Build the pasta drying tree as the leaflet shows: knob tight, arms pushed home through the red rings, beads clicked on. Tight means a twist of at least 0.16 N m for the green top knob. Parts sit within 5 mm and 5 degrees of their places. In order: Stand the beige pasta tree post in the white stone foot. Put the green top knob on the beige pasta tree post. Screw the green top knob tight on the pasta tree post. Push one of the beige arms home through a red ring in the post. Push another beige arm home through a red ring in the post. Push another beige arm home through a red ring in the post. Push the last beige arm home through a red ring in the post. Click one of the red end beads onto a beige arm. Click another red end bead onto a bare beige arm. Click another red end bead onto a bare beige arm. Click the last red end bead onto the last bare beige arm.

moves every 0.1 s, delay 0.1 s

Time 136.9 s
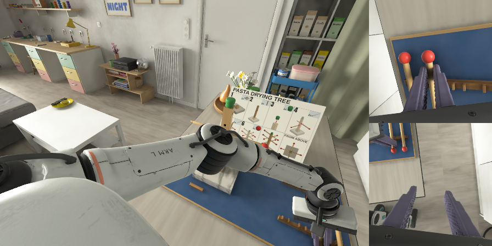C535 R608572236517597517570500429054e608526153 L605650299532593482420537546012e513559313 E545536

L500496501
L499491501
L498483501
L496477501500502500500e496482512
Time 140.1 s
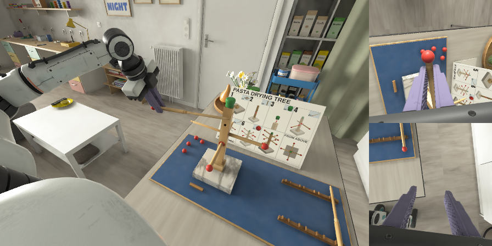C535 R608571236517597517570500429054e608526153 L476578388529588537537454581012e398539324 E545536

L492492547521502496500e492509490
L506494536518499496500
L511497520512499497500
L511498506506499498500
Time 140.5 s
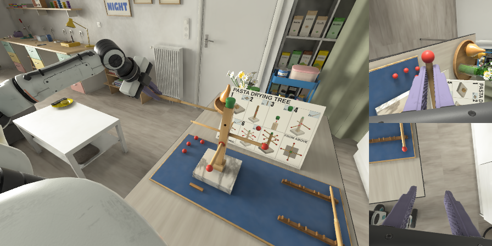C535 R608572236517597517570500429054e608526153 L474576406534573559536432564012e394543319 E545536

L507499500
hold
hold
hold
L501500500
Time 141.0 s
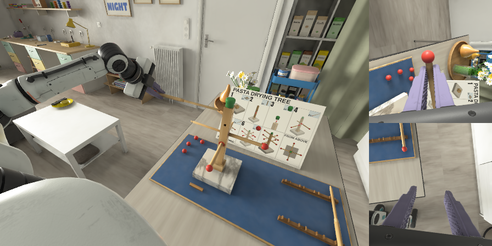C535 R608572236517597517570500429054e608526152 L476575407535570562534429562012e395543320 E545536

L503500500
L504501499
L505501498499501500500
L505501498
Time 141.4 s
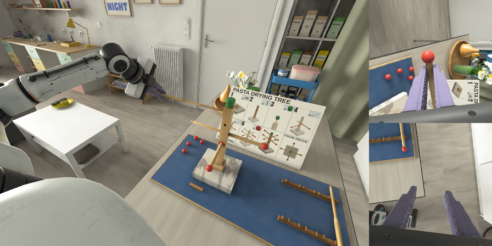C535 R608572236517597517570500429054e608526152 L477575406535571562534429562012e395543320 E545536

L505500498
L505500498
L505500497
L504500497
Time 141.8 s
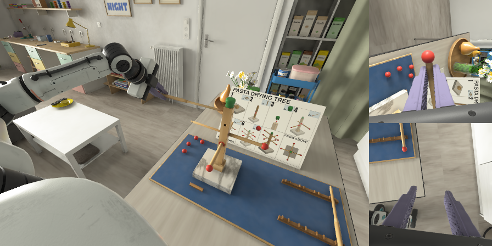C535 R608572236517597517570500429054e608526153 L480575406535571561535430562012e396542321 E545536

L504500498
L505500498
L505500497
L504499497
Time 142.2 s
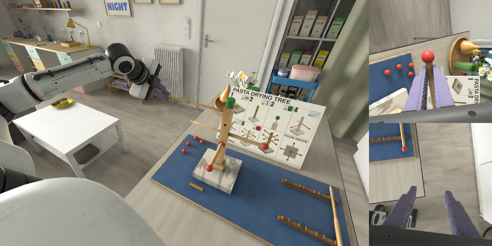C535 R608572236517597517570500429054e608526153 L481576405535571561535430562012e397541322 E545536

hold
L501500500
hold
hold
L503500498
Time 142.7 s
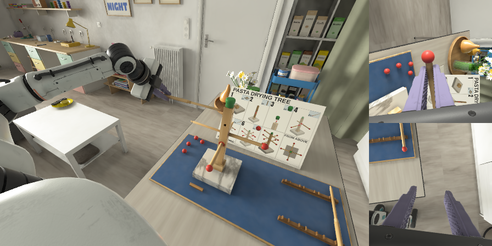C535 R608572236517597517570500429054e608526152 L483575404535571561535430562012e397541323 E545536

L507500496
L513500493
L518500490
L521500488
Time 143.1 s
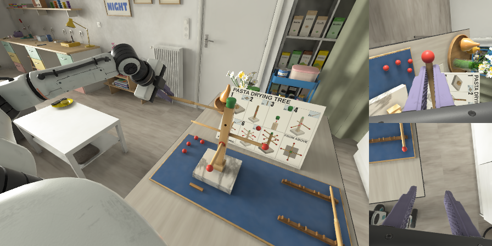C535 R608572236517597517570500429054e608526152 L487575402535571561535430562012e398540324 E545536

L522500487
L523499487
L523499487
L523500487
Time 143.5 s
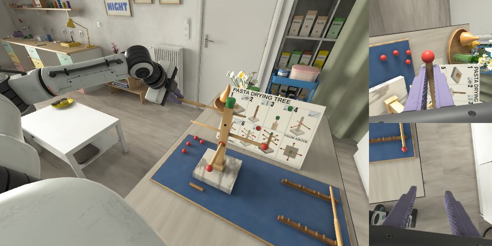C535 R608572236517597517570500429054e608526153 L497575396535571561535430562012e403537328 E545536

L523500487
L523500487
L521500488
L518500490e514491508
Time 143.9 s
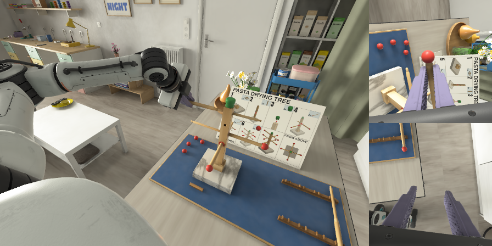C535 R608572236517597517570500429054e608526153 L507575390535571561535430562012e409534333 E545536

L514500492e512490506
L510499494e508494504
L508500496500500500500
L507500497
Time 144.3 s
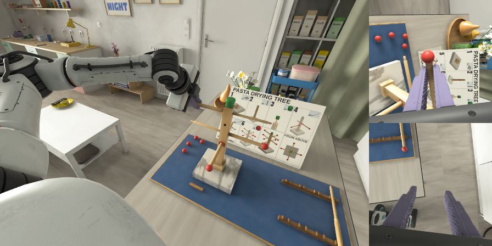C535 R608571236517597517570500429054e608526153 L513575387535571561535430562012e414530336 E545536

L506500497
L504500497
L503500498
hold
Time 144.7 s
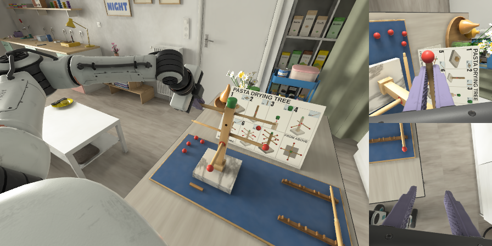C535 R608571236517597517570500429054e608526153 L515575386535571561534430562012e417530337 E545536

hold
L501500500500500500518
hold
hold
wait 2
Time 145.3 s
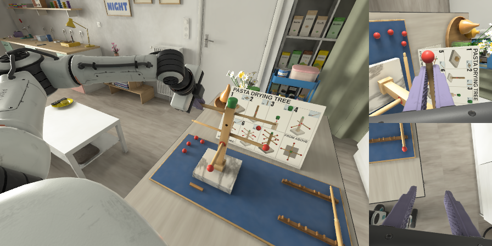C535 R608571236517597517570500429054e608526153 L515575385535571561535430562017e417529337 E545536

hold
L499500500
hold
hold
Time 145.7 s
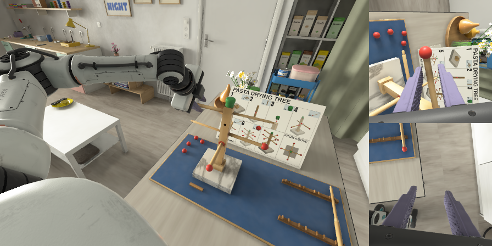C535 R608571236517597517570500429054e608526153 L515575385535571561535430562030e417529337 E545536

R500506506499499500478 L499498498
R501514513498498500500 L498496496
R502526524496497499500 L496492493
R503536533495496499500 L493487490
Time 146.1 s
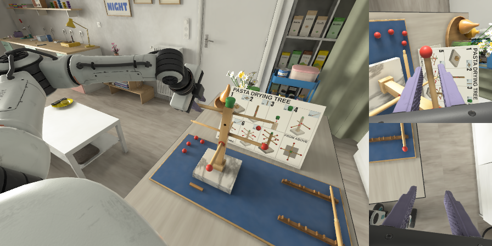C535 R608574238517597516571499430054e610526156 L515574384535571561535430562030e417529337 E545536

R503540538494496499500e511500547 L490482486
R503542540494496499500 L487477483
R503542541495495498500 L483470481
R504543540495495499500 L480465479
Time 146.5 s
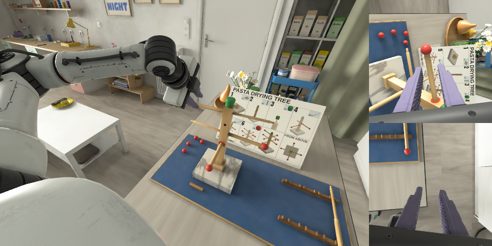C535 R610591254517598507575492435032e614527176 L510566378535571561534429562030e413530335 E545536

R504543541495495499500 L478462477
R503543541494495499500 L477462477
R503543541494495499500 L477463479
R504542541495495499500 L480467481
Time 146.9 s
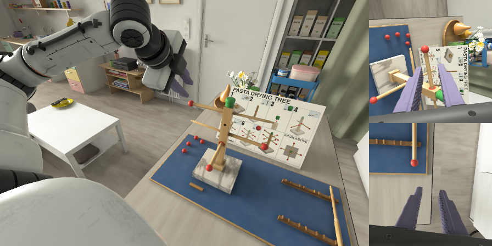C535 R611611272517598498580485442032e614534200 L501550368535571561534429562030e407530331 E545536

R504541539495495500500 L486476486
R503538536496496500500 L491485491
R502528528497497499500 L496493497
R502517517498497499500
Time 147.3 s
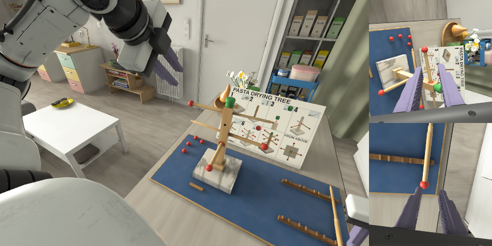C535 R612629289517598491584480449032e604544223 L494539362535571561534429562030e406529330 E545536

R502508508
hold
hold
hold
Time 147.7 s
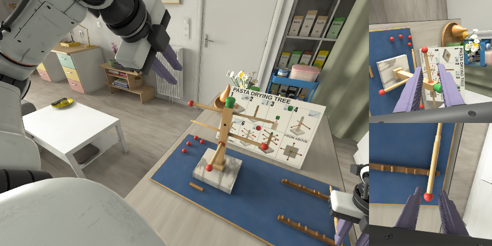C535 R613634294518598489585479452032e600548229 L494538362535571561535430562030e406529330 E545536

hold
R500500501
R500502501
R501506500
R503512499
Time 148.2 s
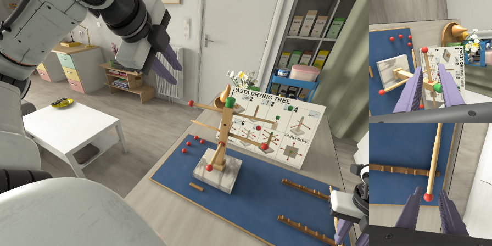C535 R613634294518598489585479452032e600548229 L494538362535571561535430562030e406529330 E545536

R503518498501501500500
R503522498
R505522498
R504520499
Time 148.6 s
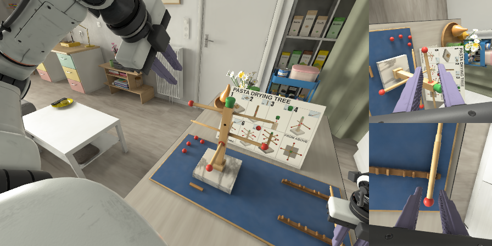C535 R614641293518598490584479451032e599552229 L494538362535571561535430562030e406529330 E545536

R503516499
R502511499
R501506499
R500503499
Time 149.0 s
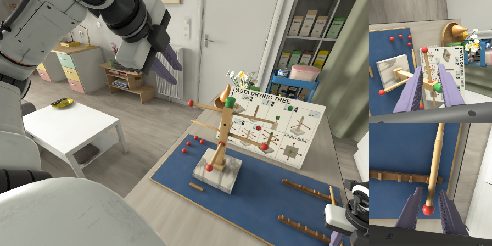C535 R616649293518598490585479451032e598556230 L494538362535571561535430562030e406529330 E545536

hold
hold
R500500500500500500468
hold
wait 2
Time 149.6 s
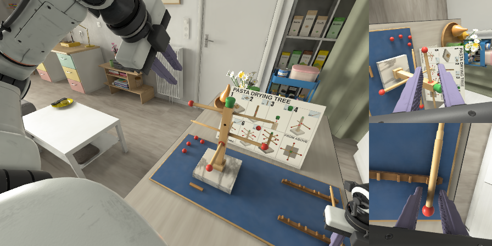C535 R616649293518598490585479451032e598556229 L494538362535571561535430562030e406529330 E545536

hold
hold
hold
hold
R500496500
